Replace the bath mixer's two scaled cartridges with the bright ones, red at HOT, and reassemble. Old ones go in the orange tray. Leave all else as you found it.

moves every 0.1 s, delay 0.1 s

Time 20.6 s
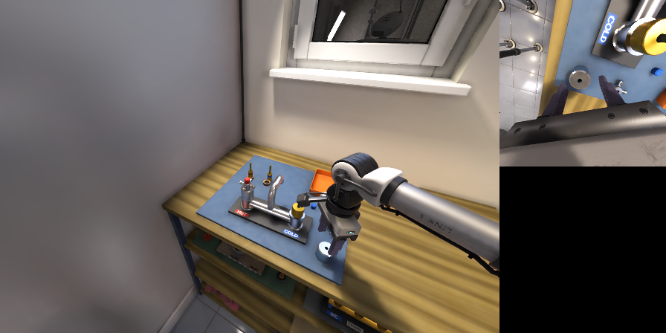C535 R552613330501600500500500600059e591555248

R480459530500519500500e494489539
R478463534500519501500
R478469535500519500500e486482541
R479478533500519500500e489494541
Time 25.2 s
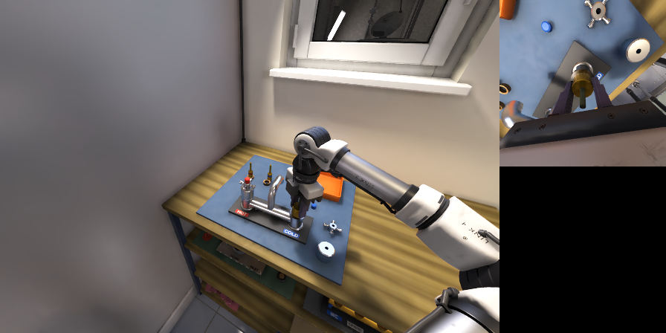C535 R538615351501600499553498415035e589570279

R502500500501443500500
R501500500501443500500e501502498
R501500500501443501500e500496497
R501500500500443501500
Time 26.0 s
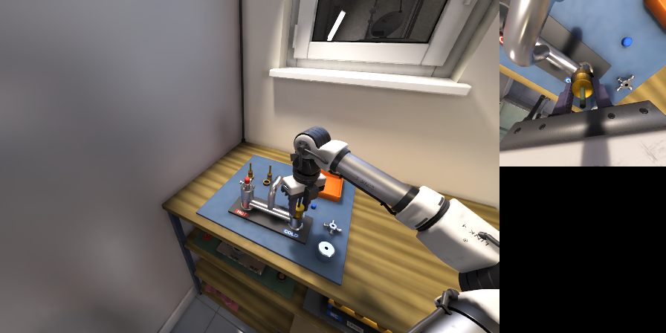C535 R538615351501600500590499543035e590572279

hold
R500500500500501501512
hold
hold
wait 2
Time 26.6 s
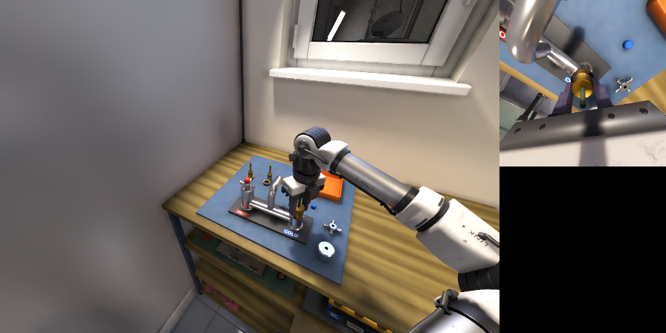C535 R538615351501600500590499543047e590572279

hold
R500500500500504500500
R500500500500523500500
R500500500500544500500
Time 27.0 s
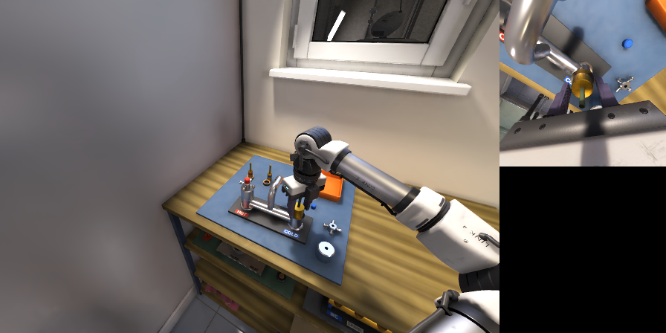C535 R538615351501600500595500530047e590572279

R500500500500555500500
R500499500500557500500
R500500500500557500500
R500500500500557500500e497482496
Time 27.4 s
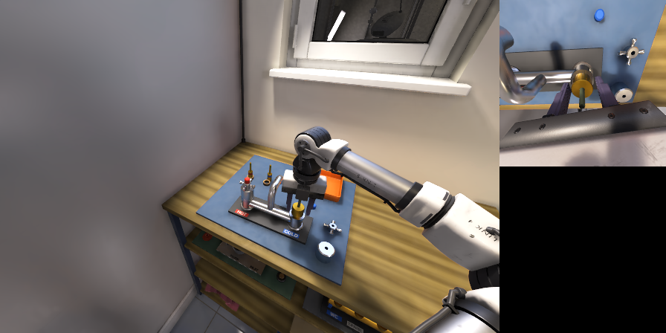C535 R538615351501600499582499443047e589566278

R500500500501558500500
R500499500501558500500
R500499500500557501500
R500500500500557501500
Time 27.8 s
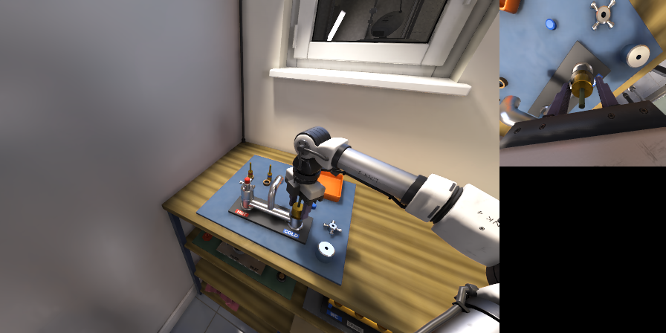C535 R538615351501600499523499403047e587558276

R500500500500557500500e498491498
R500500500500557500500e499497500
R499500501500558500500e499497500
R500500500501558500500e501503500
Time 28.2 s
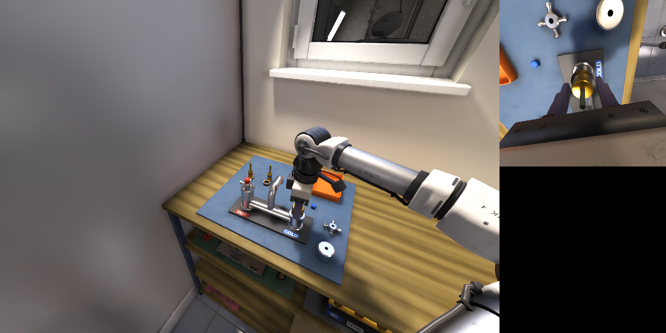C535 R538615351500600499443499418047e586556276

R500500500501557500500
R500500500500557500500e500500500
R500500500500557500500e500501501
R500500500500557500500e500499499
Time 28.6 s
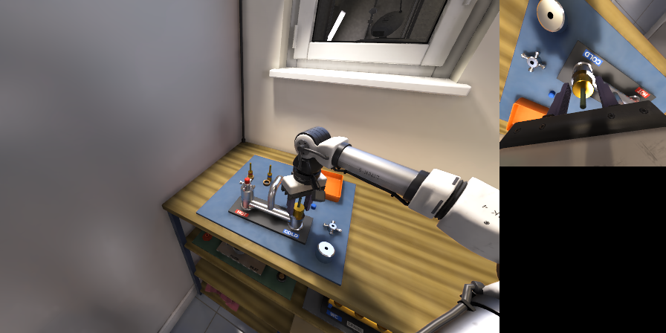C535 R538615351501600499401501487047e587556276

R500500500500558500500e501502500
R500500500500558500500
R500500500500557500500e501503501
R500499500500557500500e500501500
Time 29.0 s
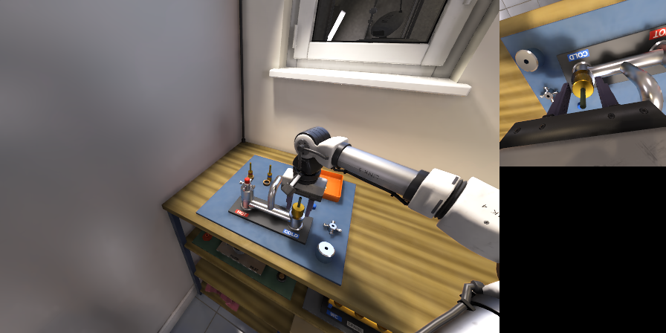C535 R538615351501600499431501573047e587556276

R500500500500557500500e499497499
R500500500500558500500e500500500
R500500500500558500500
R500500500500557500500e497489497
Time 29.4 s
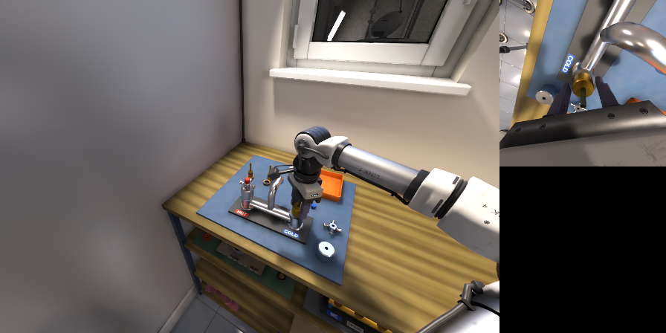C535 R538615351500600499498501600047e586555275

R500499500500557500500e499497499
R499500500501553500500e501501499
R500500500500534500500
R500500500500513500500
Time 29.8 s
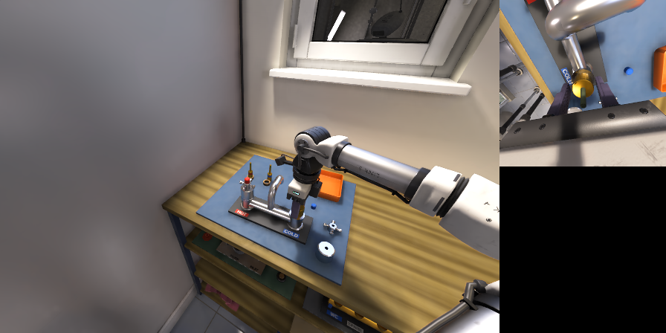C535 R538614351501600499564500577047e586553275

hold
R500500500500500500500
hold
R500500500500500500460
R501500500500500500460
R501500500500500500460
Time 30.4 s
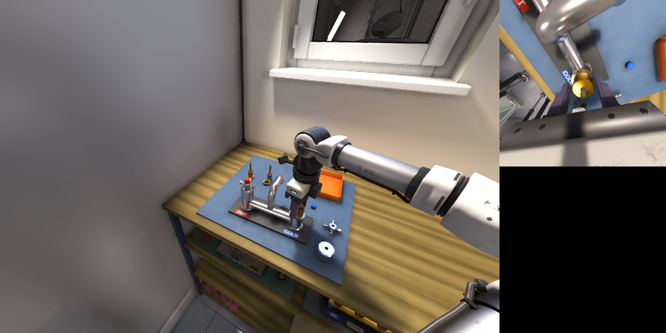C535 R538615351501600499565500576047e586553275

hold
hold
R500500500500500500464
R500500500500496500500
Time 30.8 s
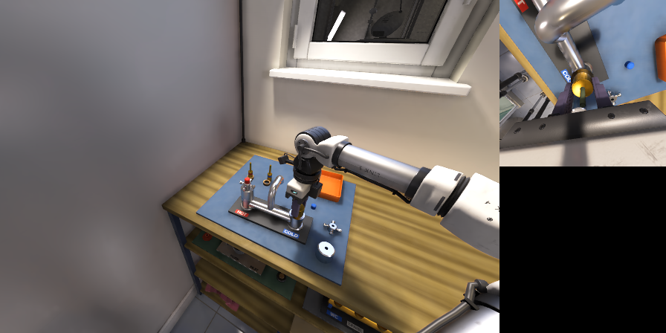C535 R538614351501600499565500576035e586553275

R500500500500477500500
R500500500500456500500
R500500500500445500500
R500500500500443500500e505521505
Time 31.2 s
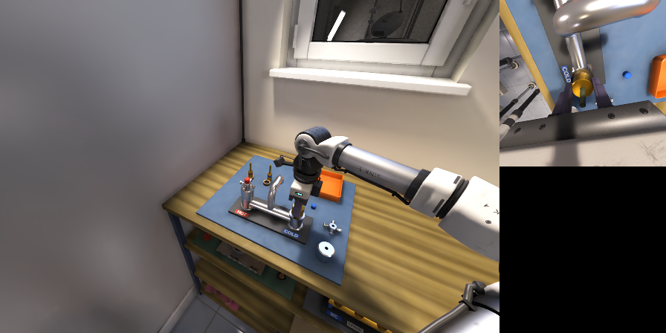C535 R538614351500600500527500596035e587557276

R500500499500442500500
R500500499500442500500
R500500499500443500500
R500500499500443500500
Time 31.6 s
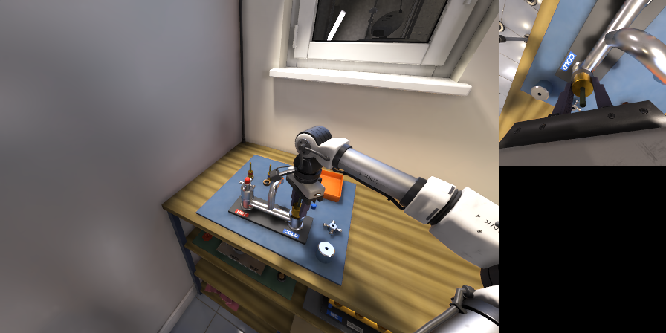C535 R538614351500600500447500584035e589565277

R500500499500443500500
R500500498500442499500
R501500498500442499500e500503501
R501500498500443499500e500499499
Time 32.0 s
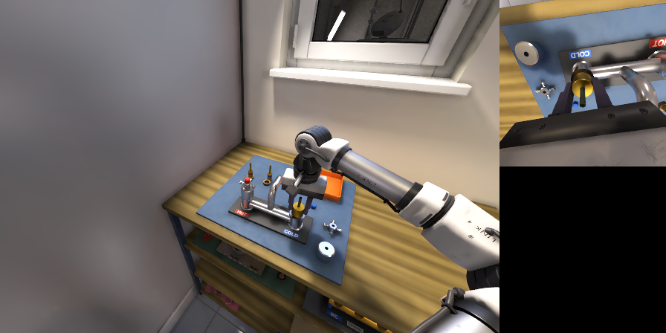C535 R538614351500600500400500506035e589569278

R501500498500443499500
R501500498500443499500e500499499
R501500498500442499500e500494497
R502500498500442499500
